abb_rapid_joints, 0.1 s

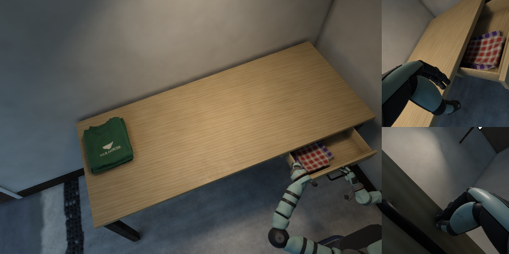R joints 38 47 -69 108 -40 -89 137, 534 -170 747, 88 -1 -47, 47 -1 88, 0, tips 10 31 104, 18 36 103, 4 38 103. L joints 80 69 -46 106 101 -83 48, 576 184 958, 0 0 -100, -85 52 0, 34, tips 13 -16 104, 18 -63 105, 3 -63 105. Torso joints 151. Base. Camera 242 777 2394, 50 -11 -86, -36 -93 -9
T_ROB_R: MoveAbsJ [37.6,47.4,-68.8,107.5,-39.9,-89.2,137.3], vmax, fine, tool0;
T_ROB_R: g_MoveTo 0.0;
T_ROB_R: Set_thumb [10.3,30.9,103.8];
T_ROB_R: Set_index [17.7,36.2,103.3];
T_ROB_R: Set_middle [3.6,38.0,103.0];
T_ROB_L: MoveAbsJ [79.5,69.0,-45.5,106.4,101.4,-83.2,48.1], vmax, fine, tool0;
T_ROB_L: g_MoveTo 34.3;
T_ROB_L: Set_thumb [12.6,-15.8,104.3];
T_ROB_L: Set_index [17.7,-62.7,105.2];
T_ROB_L: Set_middle [3.4,-62.6,105.3];
Set_torso [151.4];
Set_base [0.0,0.0,0.0];

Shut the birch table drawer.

T_ROB_R: MoveAbsJ [40.9,46.4,-68.2,102.8,-38.8,-85.9,137.9], vmax, fine, tool0;
T_ROB_R: Set_thumb [10.5,35.1,102.3];
T_ROB_R: Set_index [19.6,41.7,104.6];
T_ROB_R: Set_middle [3.5,40.3,104.2];
T_ROB_L: MoveAbsJ [79.7,68.9,-45.5,106.2,101.5,-83.3,48.0], vmax, fine, tool0;
T_ROB_L: g_MoveTo 34.1;
T_ROB_L: Set_thumb [12.6,-15.2,104.0];
T_ROB_L: Set_index [17.6,-63.4,105.0];
T_ROB_L: Set_middle [3.4,-62.5,105.4];
Set_base [-0.3,0.0,0.0];
